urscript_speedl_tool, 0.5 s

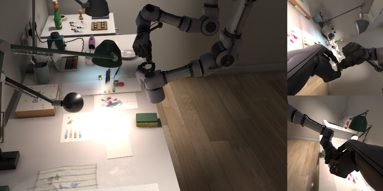R 18 674 1430, 24 91 -33, -38 -22 -90, 11, tips 14 28 124, 22 65 125, 5 43 66, -12 41 58, -27 38 53. L 21 693 1420, 38 -18 91, 89 -21 -41, 11, tips 16 -29 124, 22 -65 125, 5 -45 63, -12 -43 56, -28 -40 51. Base. Camera 870, -1 52 85, 100 1 0

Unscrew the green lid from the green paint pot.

speedl(in_tool([0.000, 0.003, 0.000, 0.18, -0.04, -0.53]), a=5) # right
rq_move(255) # right
set_thumb([0.002, 0.000, 0.002]) # right
set_index([0.000, 0.000, 0.000]) # right
set_middle([0.000, 0.002, -0.003]) # right
set_ring([0.000, 0.000, 0.000]) # right
set_little([0.000, 0.002, -0.003]) # right
speedl(in_tool([0.001, -0.003, 0.001, -0.58, -0.11, -0.30]), a=5) # left
rq_move(255) # left
set_thumb([0.000, 0.000, 0.000]) # left
set_index([0.000, 0.000, 0.000]) # left
set_middle([0.000, 0.000, 0.000]) # left
set_ring([0.000, 0.000, 0.000]) # left
set_little([0.000, 0.000, 0.000]) # left
set_base([0.000, 0.000, 0.000])
